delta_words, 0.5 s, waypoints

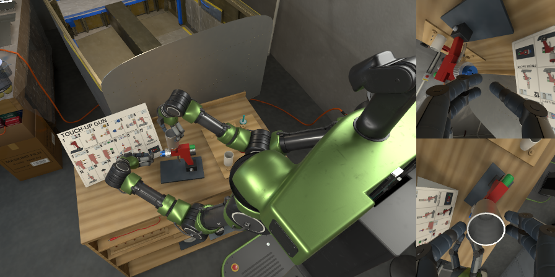R -167 878 707, 1 100 0, 80 0 -60, 56, tips 0 -37 145, 12 36 146, -12 37 147. L -282 991 669, 54 54 65, -84 25 49, 11, tips 0 15 146, 12 -13 146, -12 -13 147. Base. Camera 2066, -1 79 61, 100 1 0

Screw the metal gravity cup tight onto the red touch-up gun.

R right 0 ccw 1 close 9t500505500i500495500m500495500 L right 0 open 1t500500500i500499500m500500500 B500500500
